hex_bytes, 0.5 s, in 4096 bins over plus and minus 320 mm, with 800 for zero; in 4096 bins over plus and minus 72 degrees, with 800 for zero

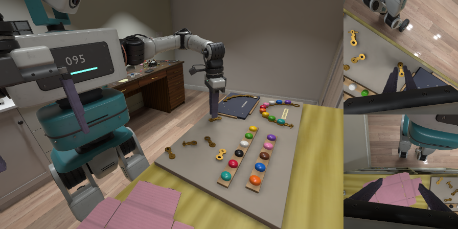R -260 168 250, 0 100 0, 72 0 69, 128. L 150 348 636, 0 100 0, -6 0 100, 20. Base. Camera 1221, -5 47 88, 99 10 0

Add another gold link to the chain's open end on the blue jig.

8008008008008008000007FE8008698017FF80FFF1800800800
